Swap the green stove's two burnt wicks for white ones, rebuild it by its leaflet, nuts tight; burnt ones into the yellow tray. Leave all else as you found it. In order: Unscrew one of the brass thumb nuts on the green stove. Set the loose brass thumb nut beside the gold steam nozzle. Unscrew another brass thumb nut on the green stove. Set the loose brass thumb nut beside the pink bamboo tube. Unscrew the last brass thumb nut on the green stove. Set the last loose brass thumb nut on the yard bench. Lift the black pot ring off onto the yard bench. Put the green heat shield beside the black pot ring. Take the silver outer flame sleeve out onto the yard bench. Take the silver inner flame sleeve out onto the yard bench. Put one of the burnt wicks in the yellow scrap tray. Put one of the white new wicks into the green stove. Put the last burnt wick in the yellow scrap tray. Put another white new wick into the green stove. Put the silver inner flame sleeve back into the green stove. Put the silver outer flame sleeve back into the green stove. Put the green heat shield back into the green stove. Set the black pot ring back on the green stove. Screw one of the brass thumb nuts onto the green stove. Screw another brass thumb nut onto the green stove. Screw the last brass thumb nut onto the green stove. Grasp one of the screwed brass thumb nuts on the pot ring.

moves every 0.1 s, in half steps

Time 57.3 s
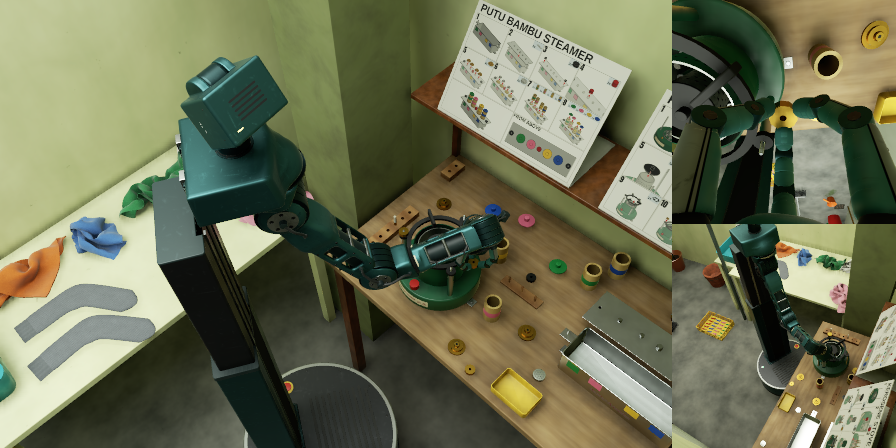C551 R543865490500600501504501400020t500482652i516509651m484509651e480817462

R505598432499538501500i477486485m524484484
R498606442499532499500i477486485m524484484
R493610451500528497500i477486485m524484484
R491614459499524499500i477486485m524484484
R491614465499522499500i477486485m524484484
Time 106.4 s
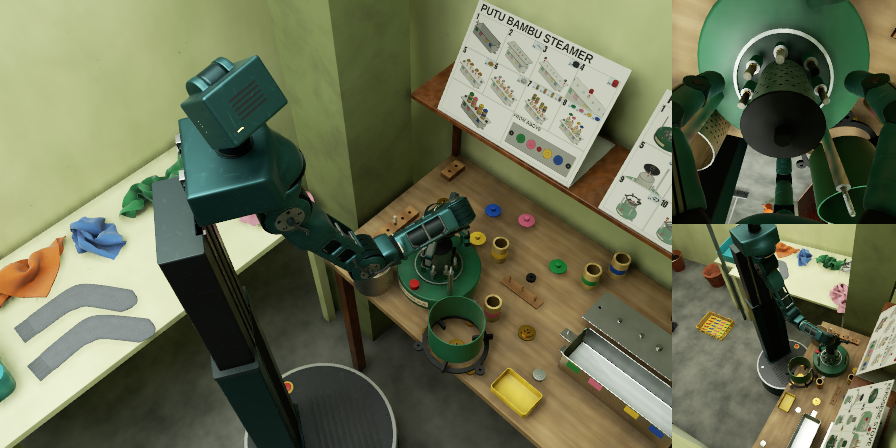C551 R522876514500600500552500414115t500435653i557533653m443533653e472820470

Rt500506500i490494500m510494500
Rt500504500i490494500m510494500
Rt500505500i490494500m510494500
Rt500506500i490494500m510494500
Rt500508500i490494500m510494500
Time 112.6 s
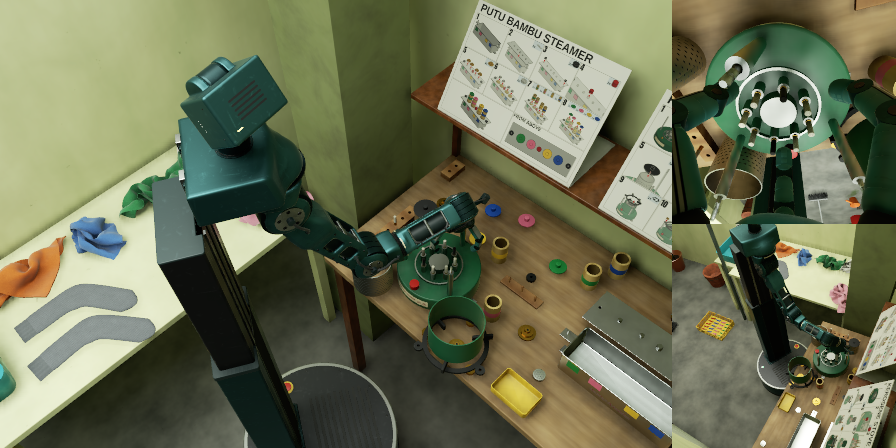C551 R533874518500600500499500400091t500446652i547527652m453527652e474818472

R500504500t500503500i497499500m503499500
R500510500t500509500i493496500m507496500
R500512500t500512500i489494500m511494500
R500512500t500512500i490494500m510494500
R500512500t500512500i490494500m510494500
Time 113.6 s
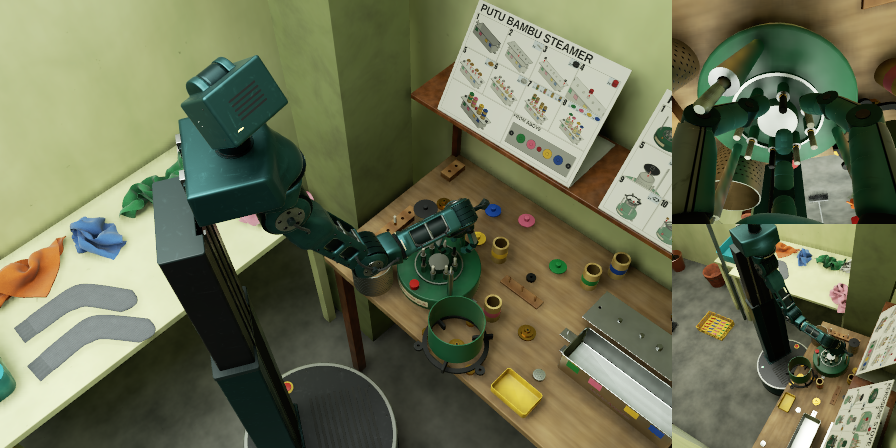C551 R533879518500600500499500400034t500476652i523513653m477513653e474818472

R500526500t500512495i484491493m516491493
R500524500t500502500i497498500m503498500
R500516500t500506498i492495497m508495497
Rt500496503i505503504m495503504
Rt500503499i495497498m505497498
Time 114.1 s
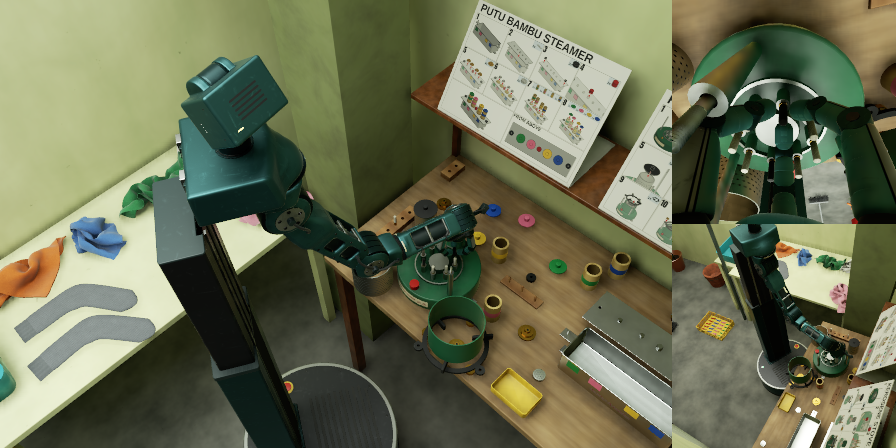C551 R533884518500600500499500400015t500482650i513508650m487508650e474818472

Rt500513494i484491491m516491491
Rt500500502i501501502m499501502
Rt500493503
Rt500498501i502501501m498501501
Rt500509496i490494494m510494494
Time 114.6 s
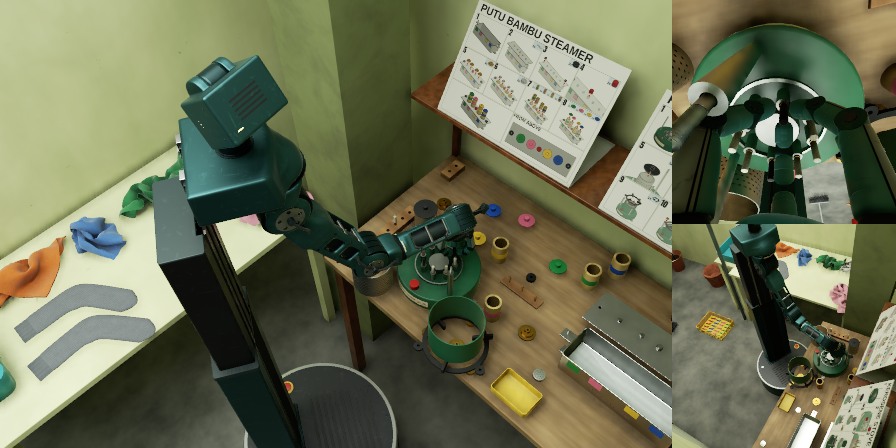C551 R533884518500600500499500400016t500482652i513508652m487508652e474818472

Rt500514494i484490490m516490490
Rt500500502i501501503m499501503
Rt500499501i502501502m498501502
Rt500505498i495497497m505497497
R500498500t500510494i488493491m512493491
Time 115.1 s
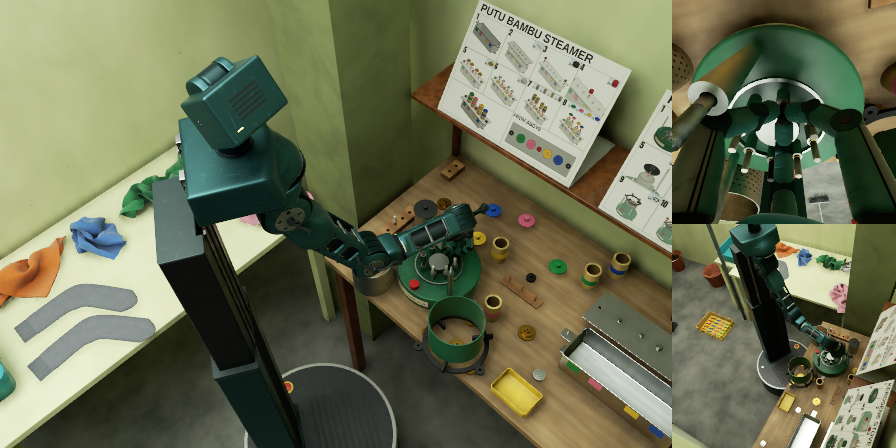C551 R533884518500600500499500400005t500487651i508505650m492505650e474818472

R500482500
R500466500t500510495i488493493m512493493
R503454497i489494494
R507452490499498499500m511494494
R525460466496496496500
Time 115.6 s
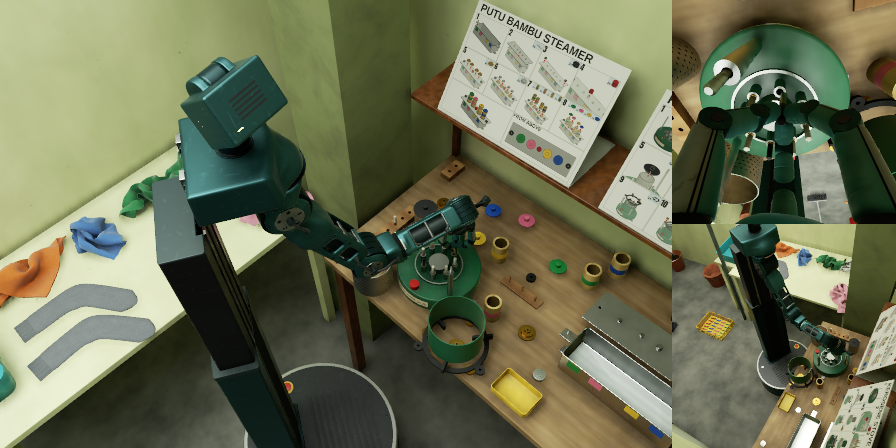C551 R534874516501600499500499400003t500488650i507504649m492505649e474818471

R541472437493496493500
R549486410491498492500
R548496393491500492500
R546502386491502492500
R545504384491504492500
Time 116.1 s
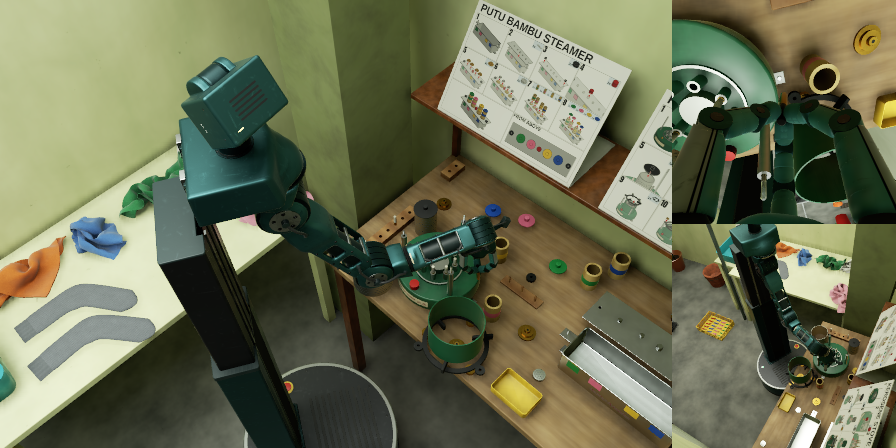C551 R546872493508599493500493400003t500488650i507504649m492505649e477818464

R542506384491504492500
R542508384491504492500
R539510385490504491500
R536514385491506489500
R529522384491510486500
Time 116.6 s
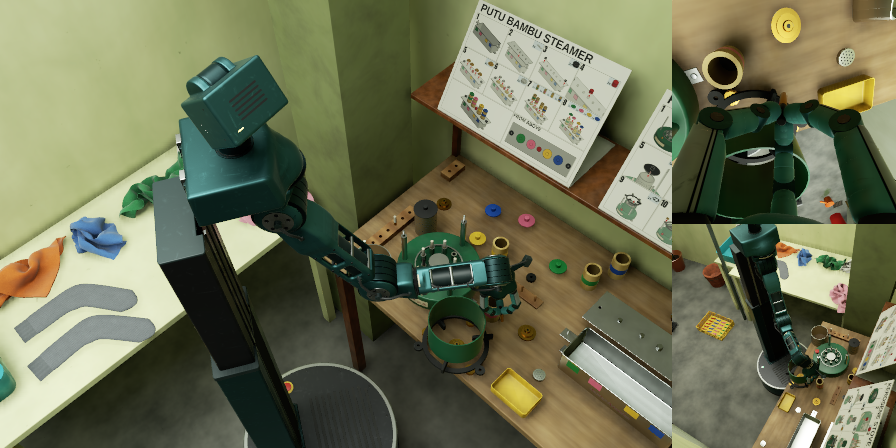C551 R557875459516598485494485401003t500488650i507504649m492505649e481817454

R521530384491516486500
R511538386492518485500
R508542386492520482500
R507544388492520482500
R506542395493520483500
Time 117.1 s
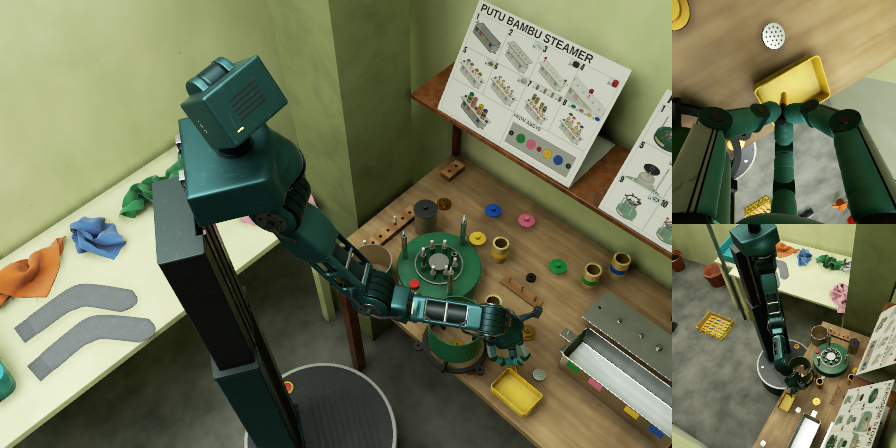C551 R560885429526593474475481405003t500488650i507504649m492505649e478818444

R504534415494516486500
R504524439495512490500
R501512469497506495500
R501504490
hold
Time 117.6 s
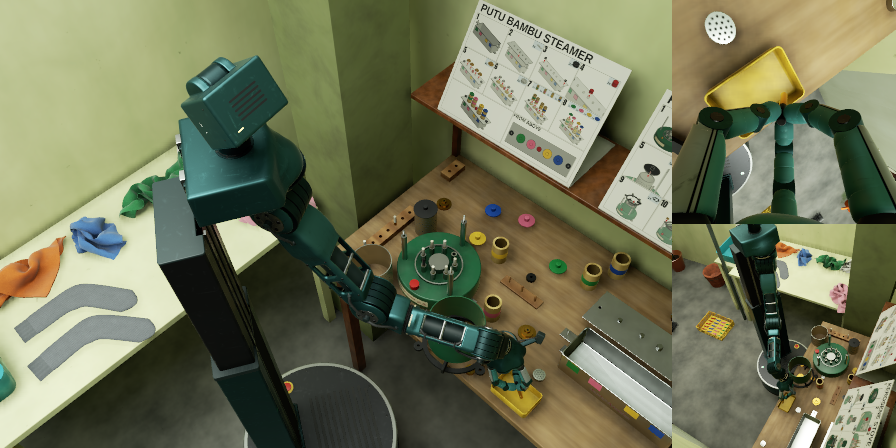C551 R561890418529591470468480408003t500488650i507504649m492505649e478817440

hold
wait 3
R500500503
hold
hold
hold
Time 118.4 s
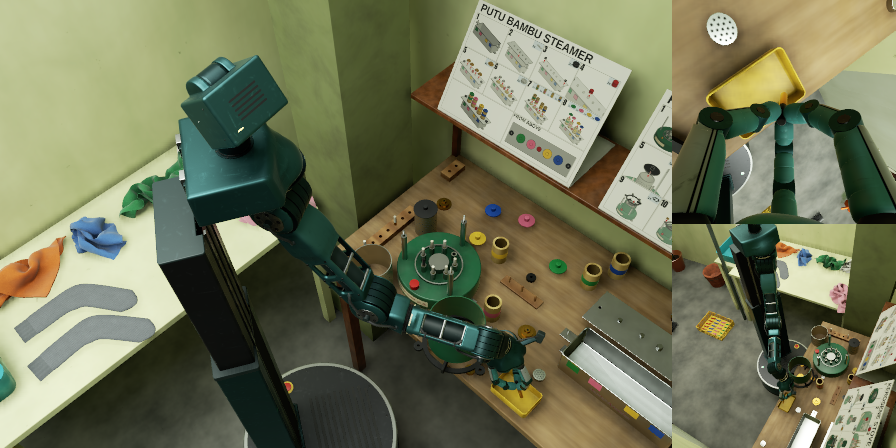C551 R561890418529591470468480408003t500488650i507504649m492505649e478817440

R501516501
R504532501
R504536501
R501532501
R500526500
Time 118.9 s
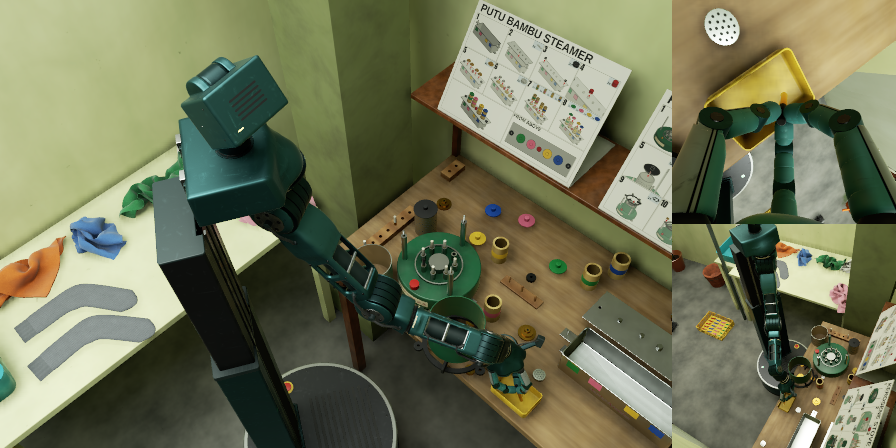C551 R561896418529591470467480408003t500488650i507504649m492505649e481815439

R497520500
hold
R500502500
hold
hold
Rt500508496i492495495m508494495
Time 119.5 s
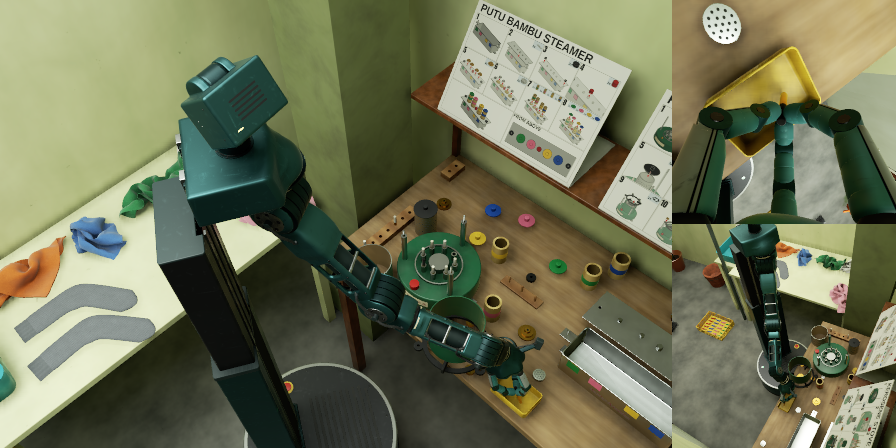C551 R561899419530591470468480408003t500488650i507504649m492505649e483814439

R500498500t500503499i497498499m503498499
Rt500499500i501500500m499500500
Rt500499500i501501500
Rt500498499i501501499m499501499
Rt500498500i502501500m498501500
